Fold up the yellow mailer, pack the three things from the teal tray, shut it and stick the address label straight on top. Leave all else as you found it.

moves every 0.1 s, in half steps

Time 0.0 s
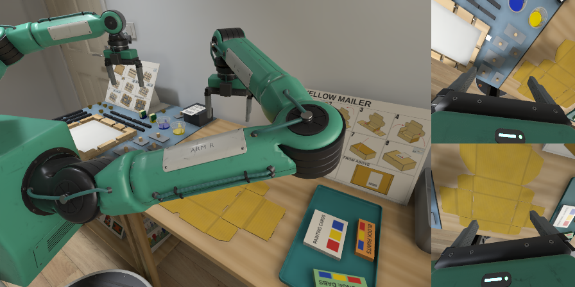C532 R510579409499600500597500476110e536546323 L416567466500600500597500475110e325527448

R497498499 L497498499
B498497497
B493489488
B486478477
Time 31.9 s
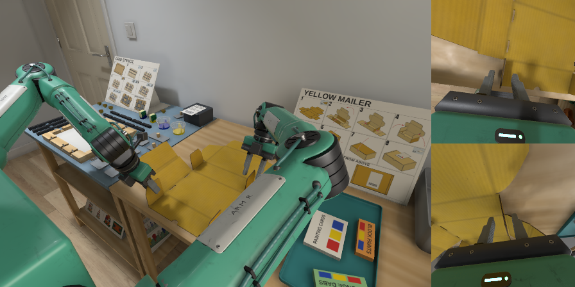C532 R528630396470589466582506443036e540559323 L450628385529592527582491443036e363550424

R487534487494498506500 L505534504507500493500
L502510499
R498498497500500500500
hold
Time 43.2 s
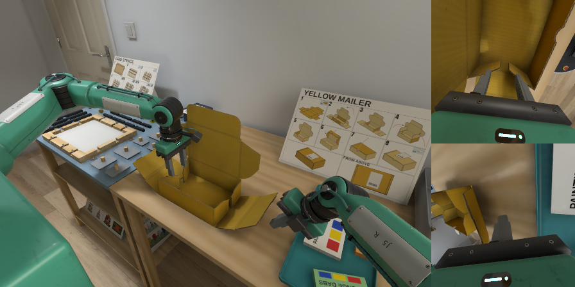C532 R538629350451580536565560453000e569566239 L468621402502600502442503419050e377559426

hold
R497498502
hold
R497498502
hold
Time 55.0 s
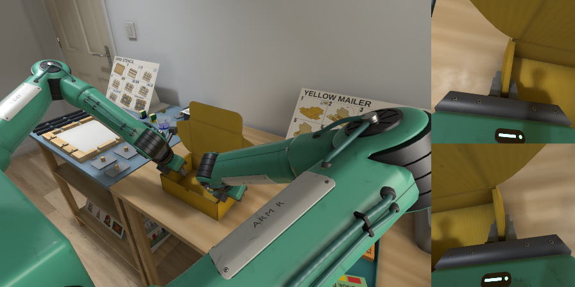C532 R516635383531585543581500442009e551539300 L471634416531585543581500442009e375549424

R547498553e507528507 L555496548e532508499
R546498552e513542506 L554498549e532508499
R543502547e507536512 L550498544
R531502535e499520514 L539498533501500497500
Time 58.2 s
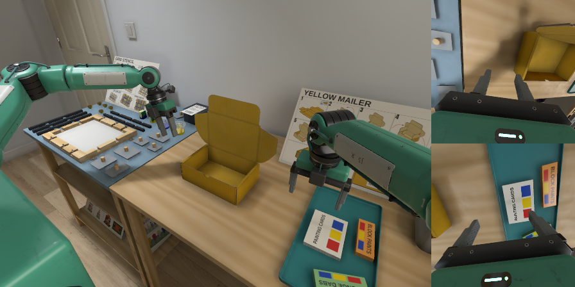C532 R567612354503600504583500445105e565544259 L457605434522596485578473444051e354550423

R559498459491498505500
R521498485
hold
hold
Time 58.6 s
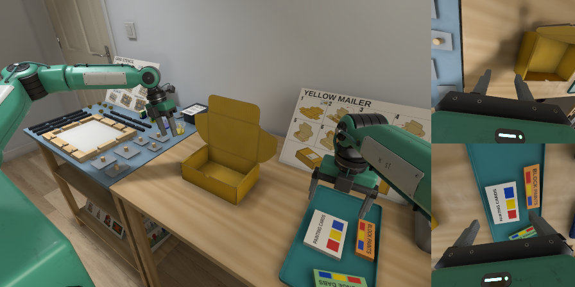C532 R575612349500600501584500446105e565545256 L457605434522596485578473444051e354550423

hold
hold
hold
R498498497
hold
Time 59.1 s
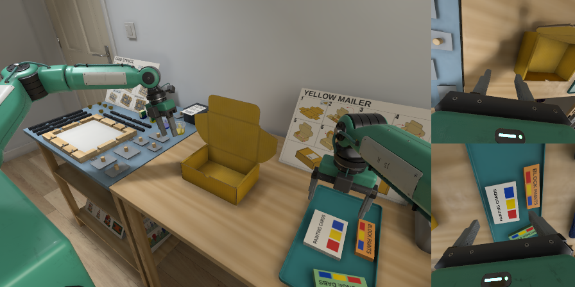C532 R574612348501600501584500445105e565545256 L457605434522596485578473444051e354550423

hold
hold
R499530498500500500497
R501564497
R502580496
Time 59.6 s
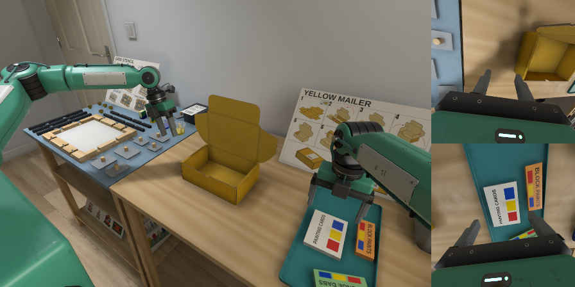C532 R575619348500600500584500446102e566548256 L457605434522596485578473444051e354550423

R501576497500502500500
R499566498e505522516
R499554498e503516517
R499540498e504518510
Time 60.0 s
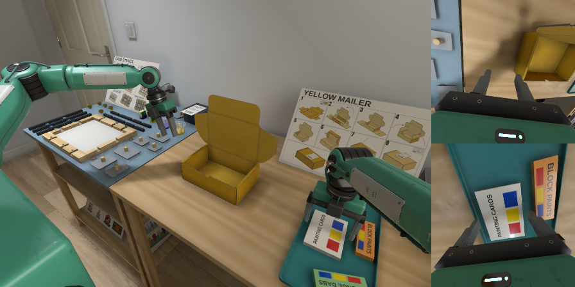C532 R575634348500600500583500445102e567553258 L457605434522596485578473444051e354550423

R499528498e504522507
R499514498
hold
hold
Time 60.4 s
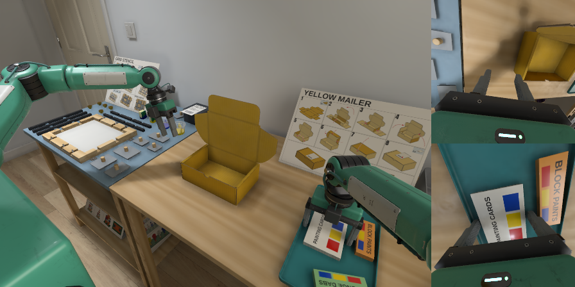C532 R575638348500600500583500445102e568555259 L457605434522596485578473444051e354550423

R497498499500500500477
hold
hold
hold
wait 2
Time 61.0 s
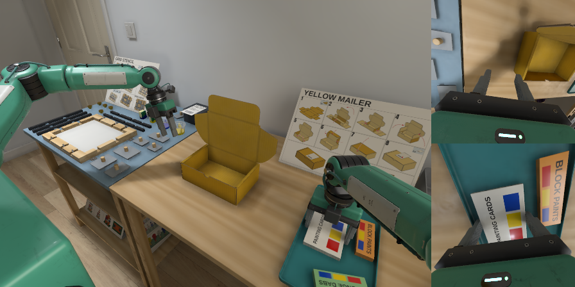C532 R575638348500600500583500445089e568555259 L457605434522596485578473444051e354550423

R497478499
R496454500500504500500
R480422510502522499500 L499498498
R460404522502546499500
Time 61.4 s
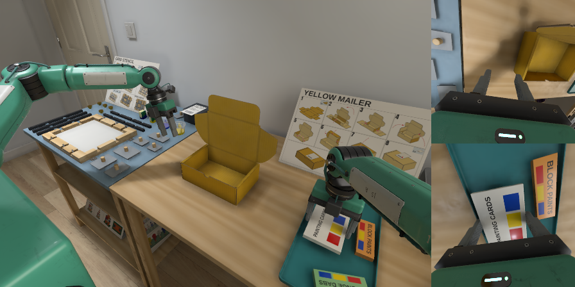C532 R573629349500600501579500439089e567552258 L458605434522596485578474444051e354550423

R440414537500568500500e485452537
R428444544498584501500e483454553
R422464548500592500500e481460561
R418474550500592500500e479464565
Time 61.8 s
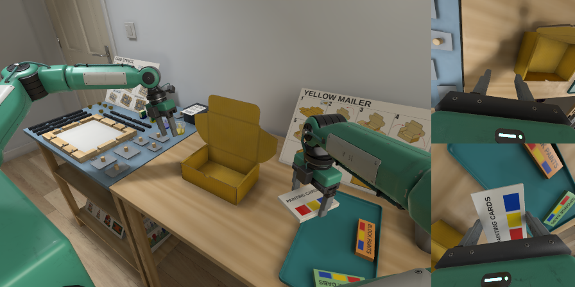C532 R559616358501600500532499405089e564543267 L458605434522596485578473444051e354550423

R410480560502588499500e473466575
R404484568503580501500e466468586
R402490577501562502500e461474594
R402496581501544502500e456482600
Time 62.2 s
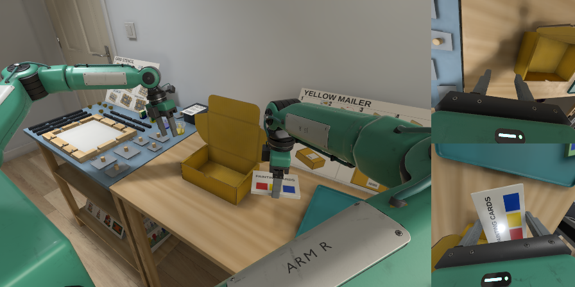C532 R539613373500600499475499403089e557535284 L458605434522596485578473444051e354550423

R405502582502532499500e452490602
R406504581502526499500e447496601
R404502580503524501500e442500597
R405502582503524501500e436506595
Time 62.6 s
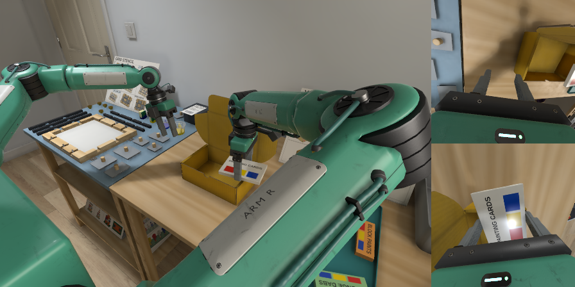C532 R519614391501600499454499411089e545533305 L457606434522596485578473444051e354550423

R405502582500524500500e429510595
R412504575500522500500e430514585
R446502545503514501500
R482498513
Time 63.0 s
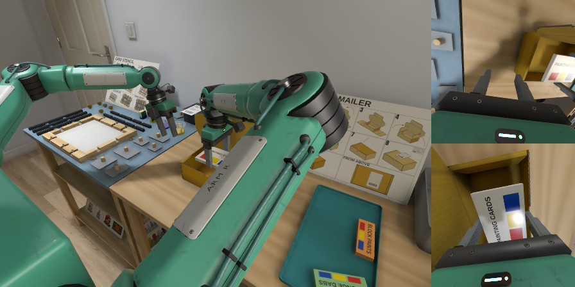C532 R501615406500600499441499419089e532534322 L457606434522596485578473444051e354550423

R502496496
hold
hold
hold
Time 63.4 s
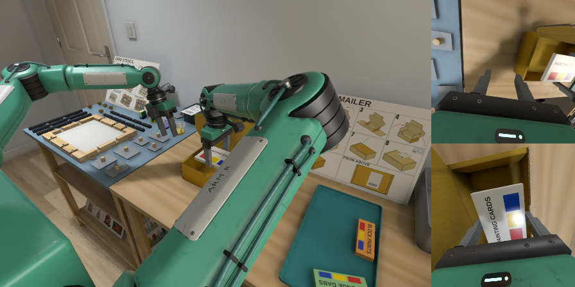C532 R501615406500600500441500419089e532534321 L457605434522596485578473444051e354550423

R503514501
R505532504
R506540506
R506538506
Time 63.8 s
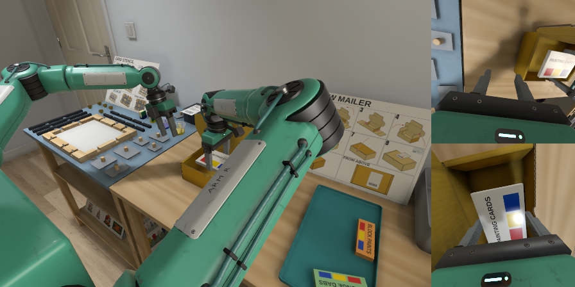C532 R502620407500600499441499419089e532538323 L457605434522596485578473444051e354550423

R504544502
R502552499
R501558497
R501556497
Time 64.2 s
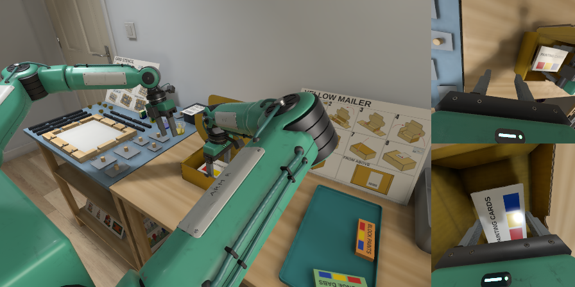C532 R502632408500600499441499419089e533544326 L457605434522596485578473444051e354550423

R501540497e495522515
R499522498
R498506497
hold
